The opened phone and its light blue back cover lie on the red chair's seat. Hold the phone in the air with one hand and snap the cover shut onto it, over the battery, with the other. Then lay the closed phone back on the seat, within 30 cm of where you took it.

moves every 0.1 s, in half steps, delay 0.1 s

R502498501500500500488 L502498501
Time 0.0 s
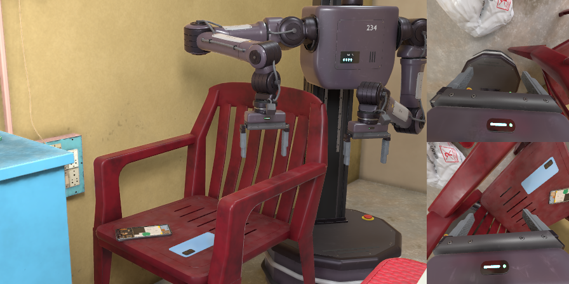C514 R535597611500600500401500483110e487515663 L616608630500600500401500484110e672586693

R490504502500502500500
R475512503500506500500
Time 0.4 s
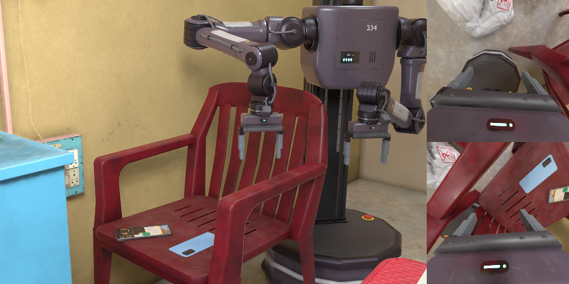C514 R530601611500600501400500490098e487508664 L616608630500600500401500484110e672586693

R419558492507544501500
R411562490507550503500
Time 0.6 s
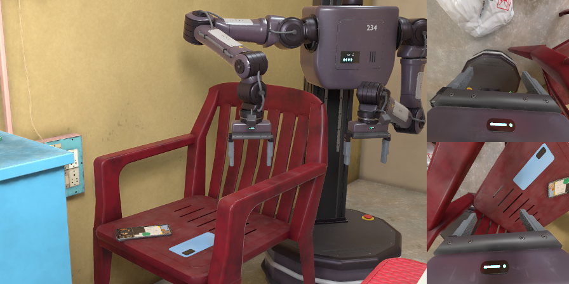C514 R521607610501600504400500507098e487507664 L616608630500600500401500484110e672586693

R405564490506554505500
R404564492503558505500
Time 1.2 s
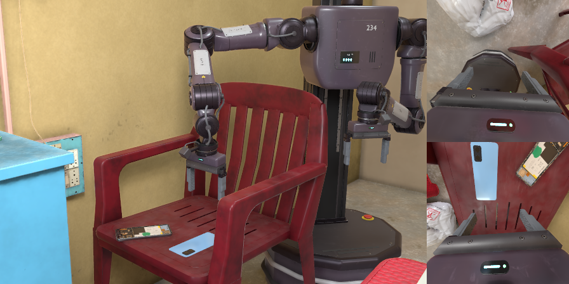C514 R491627607500600509423495563098e487518664 L616608630500600500401500484110e672586693

R402554501492558509500
R398554503491556508500
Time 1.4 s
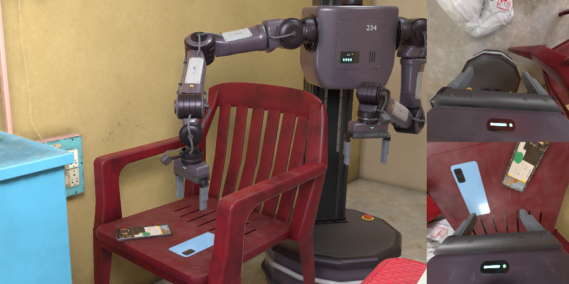C514 R477635606498600506444494582098e488526664 L616608630500600500401500484110e672586693

R401552505489550507500
R410548507488542506500
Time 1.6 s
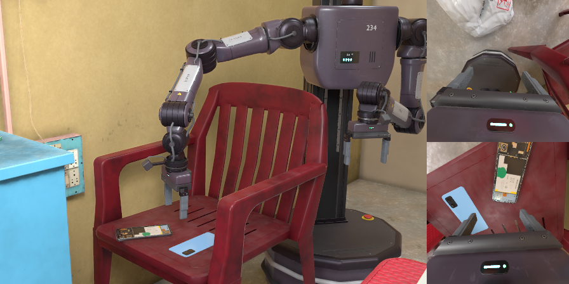C514 R465642607497600503461496592098e490532663 L616608630500600500401500484110e672586693

R428540506489528504500
R453532504495514503500
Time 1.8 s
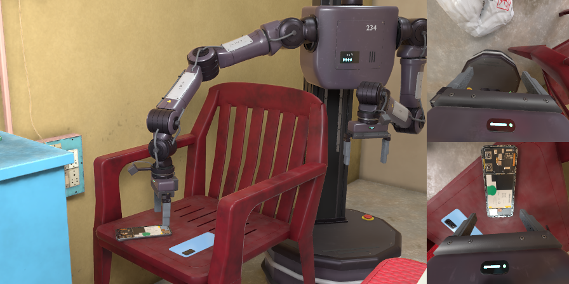C514 R457647608496600500473499596098e492537662 L616608630500600500401500484110e672586693

R476518501 L502500501
hold
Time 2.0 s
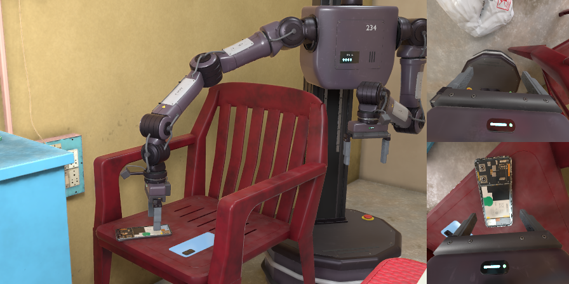C514 R454649608496600499475500597098e494540659 L616608630500600500401500484110e672586693

hold
hold
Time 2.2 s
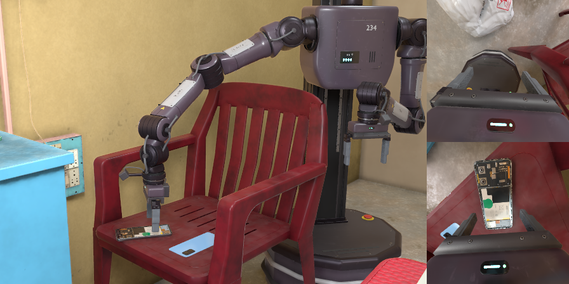C514 R453649608495600499475499597098e494540659 L616608630500600500401500484110e672586693

hold
hold
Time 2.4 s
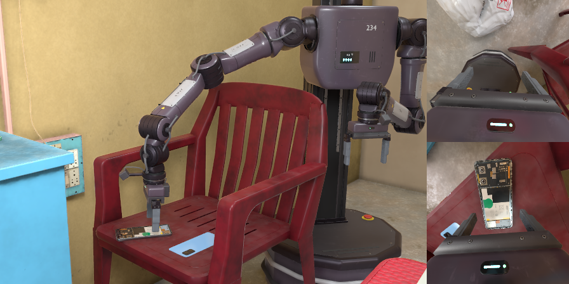C514 R453649608495600499475499597098e494540659 L616608630500600500401500484110e672586693

hold
R505494504
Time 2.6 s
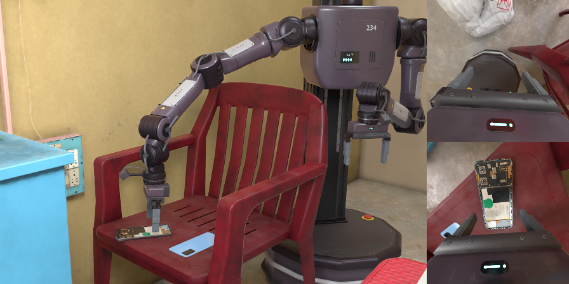C514 R454649608495600499475499597098e494540659 L616608630500600500401500484110e672586693

hold
hold
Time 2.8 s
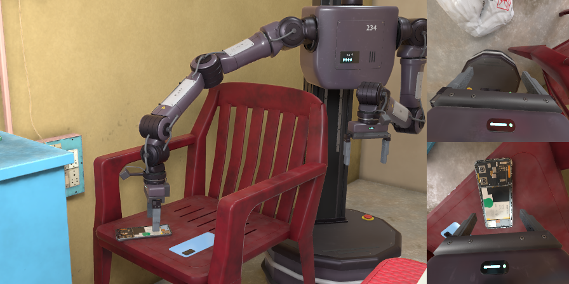C514 R454649608495600499475499597098e494540660 L616608630500600500401500484110e672586693

hold
R502498501
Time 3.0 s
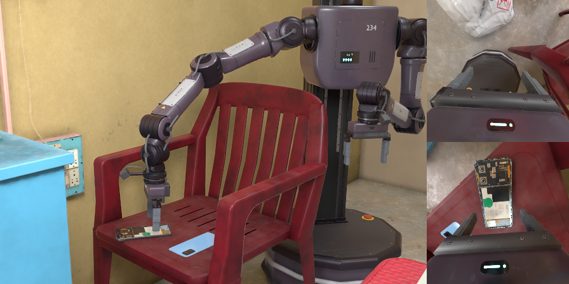C514 R454649608495600499475500597098e494540660 L616608630500600500401500484110e672586693

R502502501498500499500
R503506500
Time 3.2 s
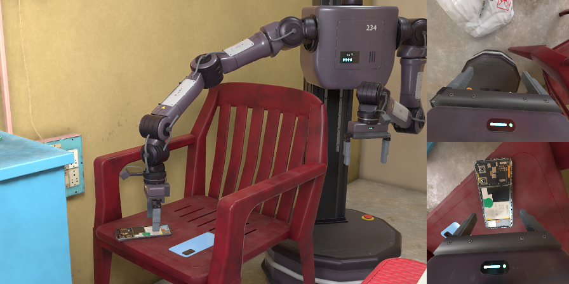C514 R454650608496600499475500597098e494540659 L616608630500600500401500484110e672586693

R503508500
R503508500
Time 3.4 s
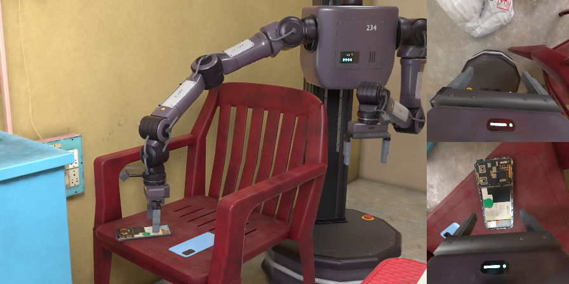C514 R454651608496600499475500597098e495541659 L616608630500600500401500484110e672586693

R503508500
R504508501
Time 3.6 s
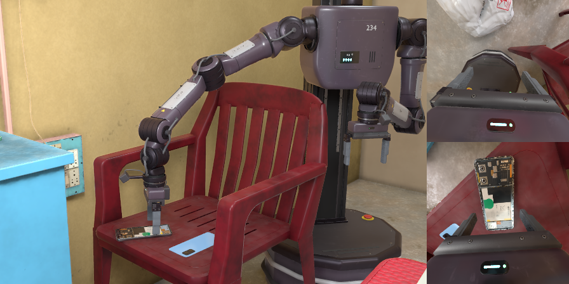C514 R454652607496600499475500597098e495542658 L616608630500600500401500484110e672586693

R502508501
R500508503
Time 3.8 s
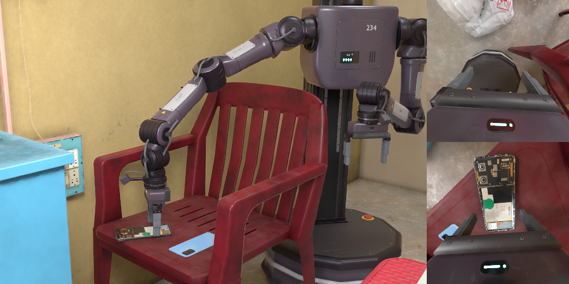C514 R454653607496600499475500597098e496543657 L616608630500600500401500484110e672586693

R502508501
R503508500
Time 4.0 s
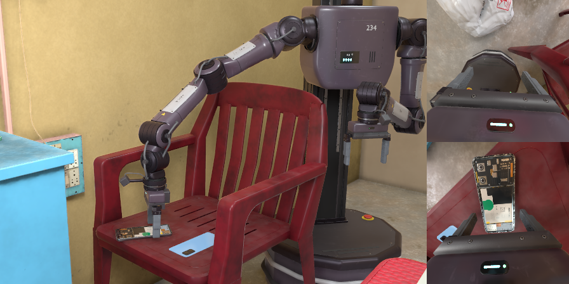C514 R454654607496600499475500597098e497544656 L616608630500600500401500484110e672586693

R503508503
R502508504
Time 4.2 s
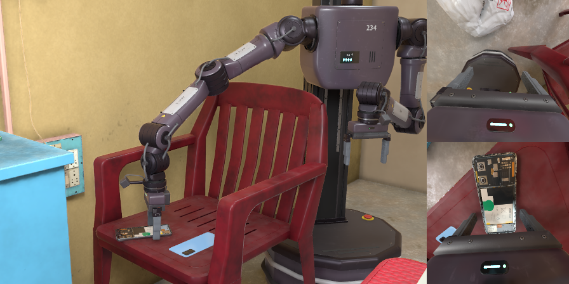C514 R454656607496600499475500597098e498545655 L616608630500600500401500484110e672586693

R503508503
R503496503
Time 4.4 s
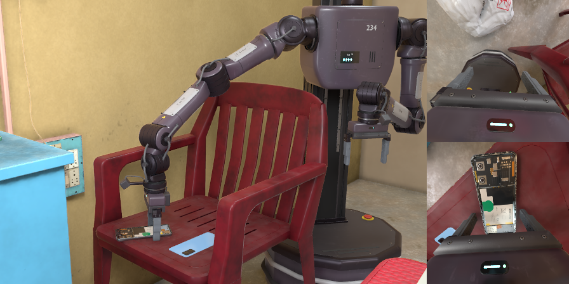C514 R454656607496600499475500597098e499546654 L616608630500600500401500484110e672586693

hold
hold
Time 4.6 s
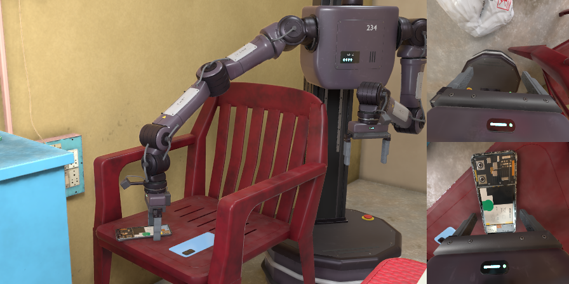C514 R454656607496600499475500597098e498546655 L616608630500600500401500484110e672586693

R502496501
hold
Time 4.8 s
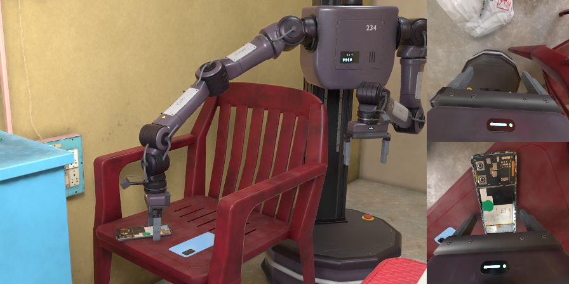C514 R454656607496600499475500597098e498546655 L616608630500600500401500484110e672586693

hold
R502498504499500502492 L502498501500500500492
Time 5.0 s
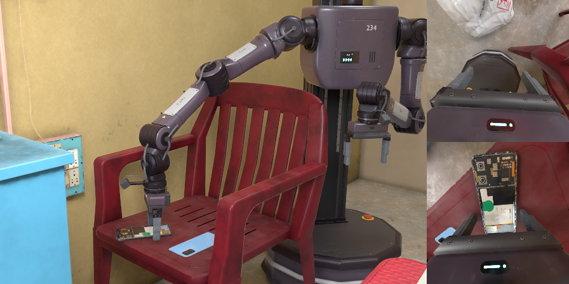C514 R454656607496600499475500597098e499546655 L616608630500600500401500484110e672586693

hold
R500498503500500500492
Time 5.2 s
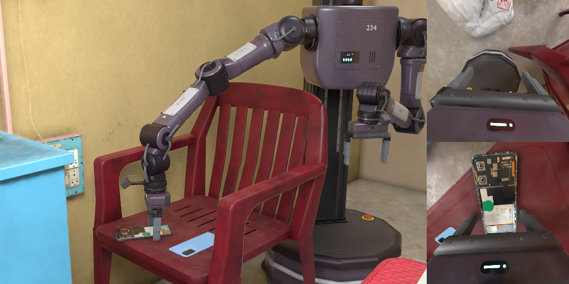C514 R454656607495600498475500597098e498545655 L616608630500600500401500484110e672586693

R502498501500500500492
R503496500500500500492 L502500501500500500493
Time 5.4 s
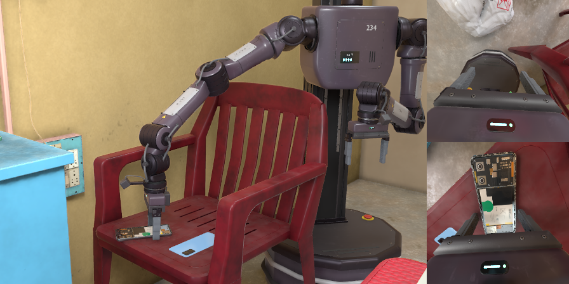C514 R454656607495600499475500597086e498545655 L616608630500600500401500484102e672586693

R504496501498500499492
R503498503498500499492
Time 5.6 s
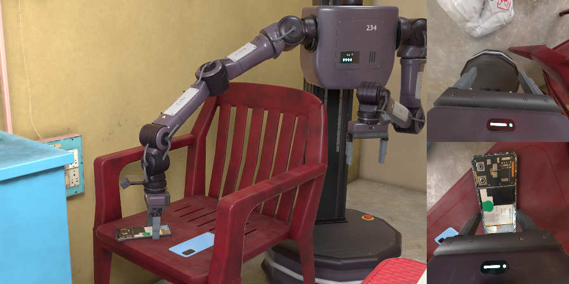C514 R454656607496600499475500597078e498546655 L616608630500600500401500484095e672586693

R500496503500500500492
hold
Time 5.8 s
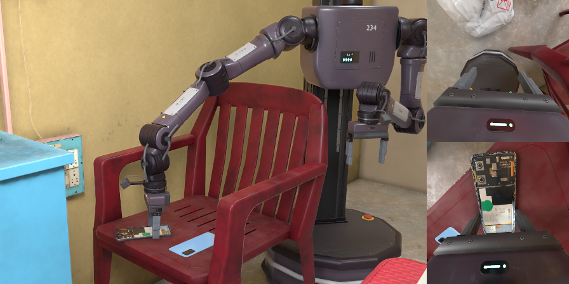C514 R454656607496600499475500597075e499546655 L616608630500600500401500484095e672586693

hold
R502494504499500502492 L500500500497500500500
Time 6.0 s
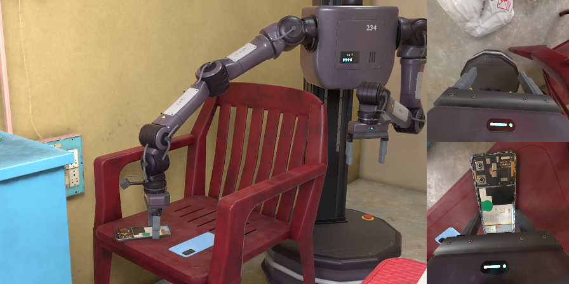C514 R454656607496600499475500597075e499546655 L616608630500600500401500484095e672586693

R505478504 L503502493489496504500
R511458499498498499500 L505502484478494508500
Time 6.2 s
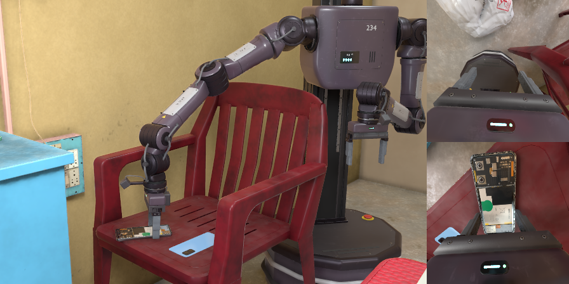C514 R454655607495600498475501597075e497544657 L616608629499600497402499482095e673586694

R525434494498492496500 L502498476462490513500
R543418491496484492500 L495492465448484520500
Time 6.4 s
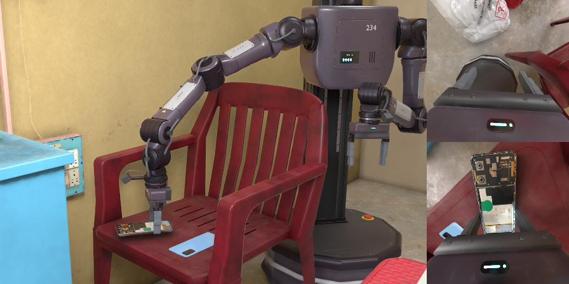C514 R457648606497600497472502596075e493539661 L616609626495598483402492480095e680586695

R561410488493476487500 L485486457442484530500
R575410483491470482500 L476478453442486538500
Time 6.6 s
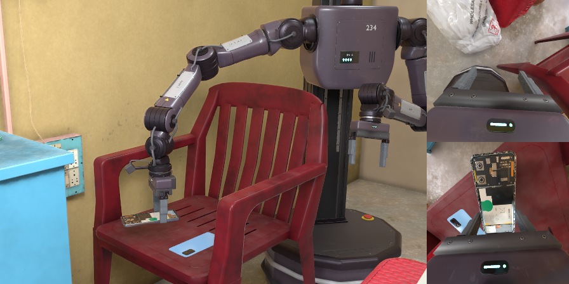C514 R463639605502600495464505593075e489529665 L615607621487591461406477477095e693583692

R583412480489464478500 L468472451445490546500
R590414480486460476500e501366473 L463468447450498552500e555462457
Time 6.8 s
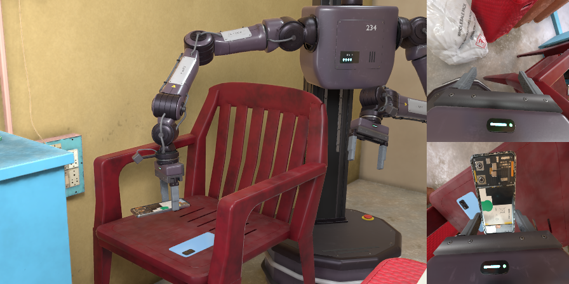C514 R472629602510599492452512587075e487514664 L611604616475578442412457480095e706576683

R595416484486458473500e511386480 L451462443458508559500e538476497
R591416486483460471500e513416497 L439456446470518563500e523484503
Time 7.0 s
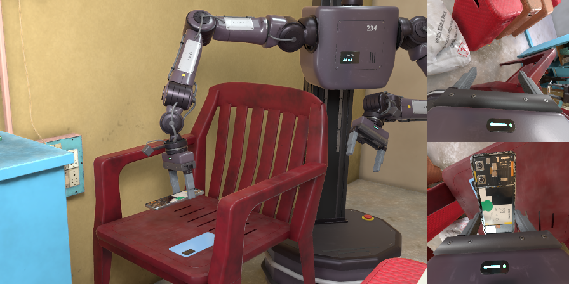C514 R483620600522597490440522577075e488501662 L606600609459560431423436491095e711574683

R592418484480460471500 L429452445483530563500e508490486
R592418484478460470500 L423452449495540560500e492494462
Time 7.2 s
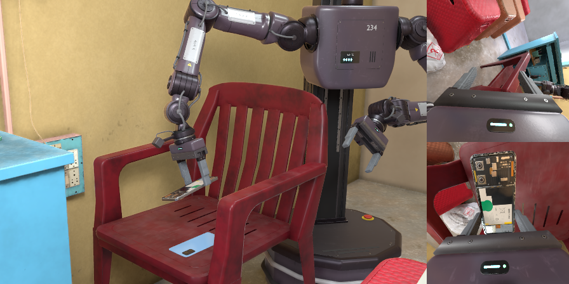C514 R491614599531594488434531569075e489497662 L600596605444547432436423500095e712573683

R593418483478462467500 L422452453503548557500e476494440
R595418484475462464500 L423454459509552553500e460494425
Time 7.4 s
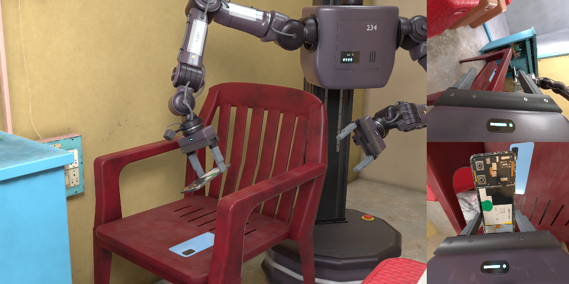C514 R504603597547587486429547552075e490489664 L589590598421528446460409511095e709572676

R597418485473464463500 L425452463510552552500e441494417
R597416485472468462500 L425448465508552550500e422492412
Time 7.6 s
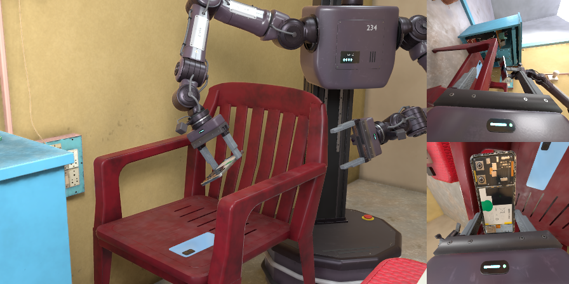C514 R515594595561578486430561537075e491487666 L581585593408512464482403513095e703571667

R592418487472472462500 L424448467507550552500e403486410
R591422489474474462500 L426448471507546552500e388474410
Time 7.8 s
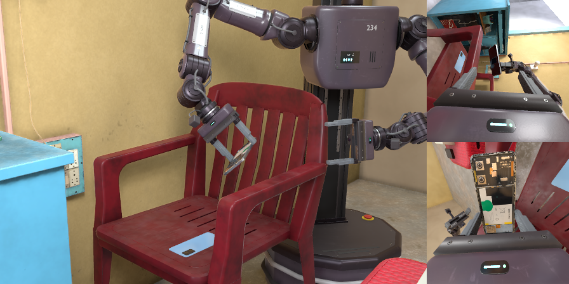C514 R523588594570570485435571526075e490487667 L574581590402499478498401513095e699571662

R590428490476478463500 L428450475505538545500e382464420
R585436494478482464500 L431454478504528539500e378454435
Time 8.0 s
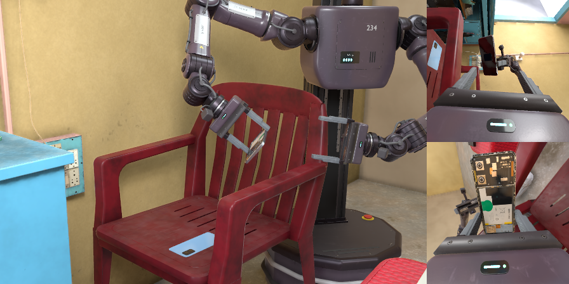C514 R535578593583555487446584510075e489490670 L564575586403477497523403508095e680566648

R582444497482484468500 L440462485503518528500e397458456
R578458499486490476500 L454472494500508513500
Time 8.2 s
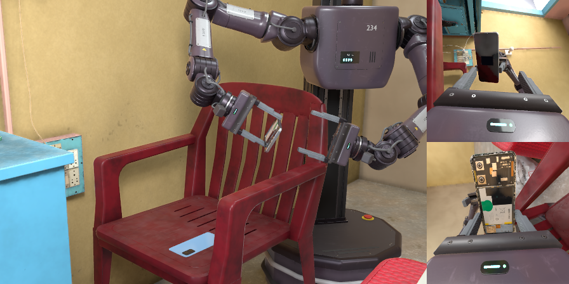C514 R542573592588545489455589503075e489492671 L558571584406467503533406504095e673563644

R565476499490494484500 L473484499
R547490499
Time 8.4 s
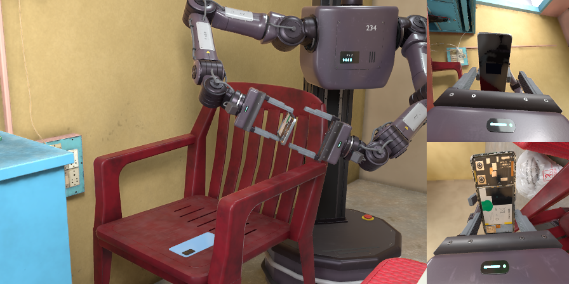C514 R552569592593536490463593496075e487496670 L553568584407464506536407504095e664560642

R526498500
hold
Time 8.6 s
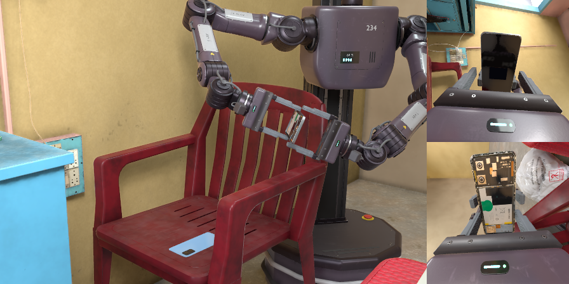C514 R555569592593536490464593496075e487497670 L553568584407464505536407504095e664560642

hold
hold
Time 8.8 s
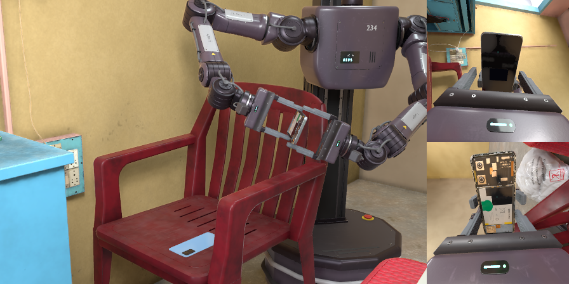C514 R555569592593536490464593496075e487497670 L553568584407464505536407504095e664560642

hold
hold
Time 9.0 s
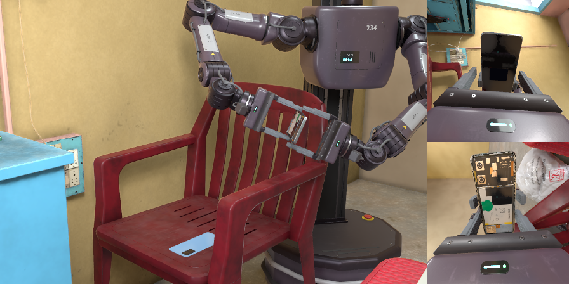C514 R555569592593536490464593496075e487497670 L553568584407464505536407504095e664560642

R499498502 L503496503
hold
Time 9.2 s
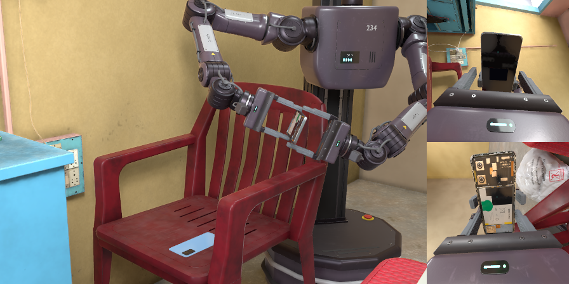C514 R555569592593536490464593496075e487497670 L553568584407464505536407504095e664560642

hold
L502498504499500502460
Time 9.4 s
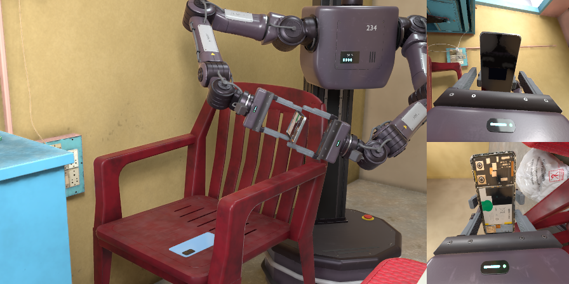C514 R554569591593536490464593496075e487497670 L553568584407464505536407504095e665560642

R503498503498500499500 L500500503500500503460
L499500502502502501460
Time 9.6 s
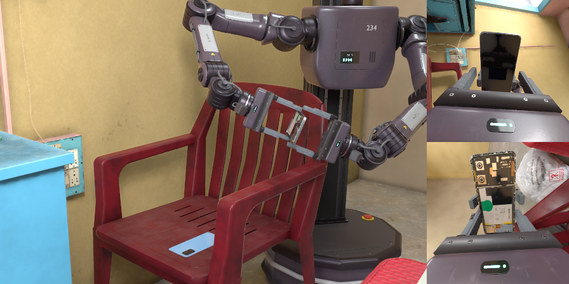C514 R555569591593536490464593496075e487497670 L553569584407463505537407504094e664560642

R500498503 L499498502500502500460
L500496503500500500460
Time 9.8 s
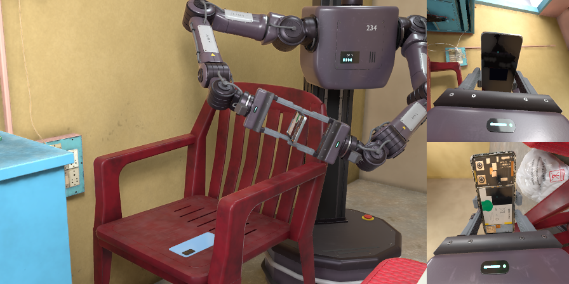C514 R554569591593535490464593496075e487498670 L553568584407463506537407503075e663560642

L502498501500500500490
L502498501500500500490
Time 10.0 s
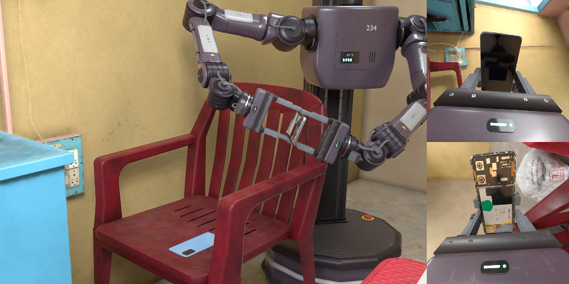C514 R554569592593535490464593496075e487498670 L552568584407463506537407503075e663560642

L502500501500500500490
hold
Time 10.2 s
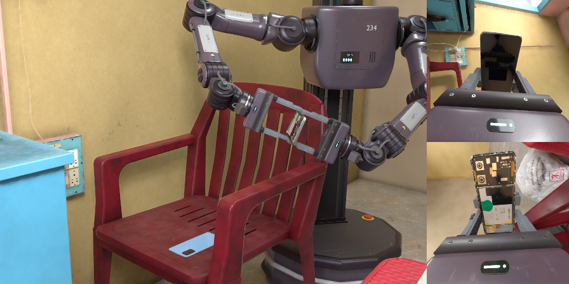C514 R554570591593536490464593496075e487498670 L552568584407463506537407503075e663559641

hold
hold
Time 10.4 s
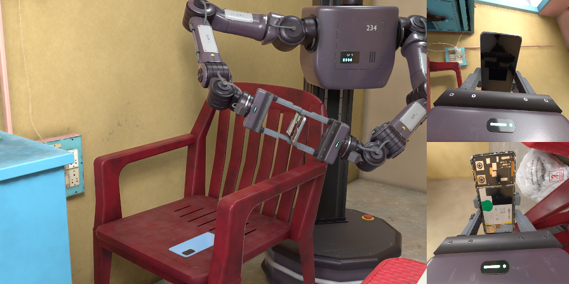C514 R554570591593536490464593496075e487498670 L552569584407463506537407503075e663559641

hold
hold
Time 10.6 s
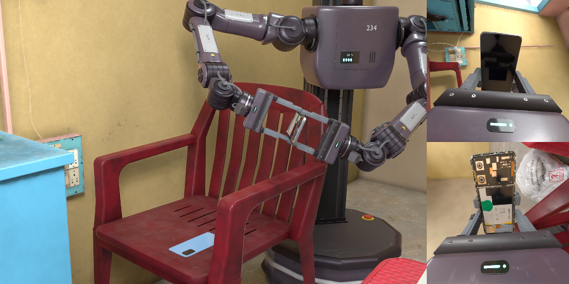C514 R554570591593536490464593496075e487497670 L552568584407463506537407503075e663559641

R502496504500500500519
hold
